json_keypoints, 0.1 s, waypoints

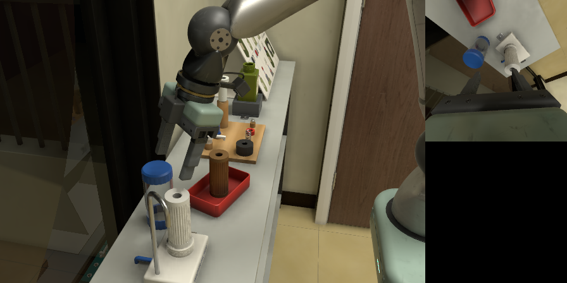R 523 191 185, 28 15 -95, -74 66 -12, 71. Camera 317 754 559, 21 -84 -49, -97 -23 -1
{"arm": {"points": [488.9, 172.9, 298.7, 556.7, 160.9, 190.4, 489.2, 220.6, 179.5]}}

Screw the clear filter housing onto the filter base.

{"arm": {"points": [513.1, 164.3, 301.6, 577.6, 152.6, 190.5, 497.9, 202.5, 179.3]}}
